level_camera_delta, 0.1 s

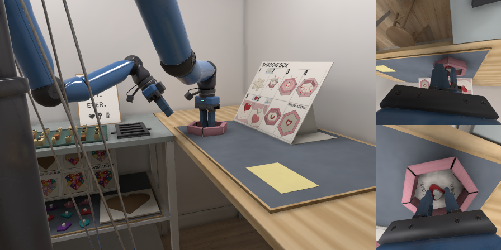R 70 276 1119, 0 100 0, -68 0 73, 31. L -81 204 1069, 57 82 -7, 13 0 99, 0. Base. Camera 307, -1 23 97, 100 4 0

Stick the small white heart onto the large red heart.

R500494500500500500507 L500500500 B500500500
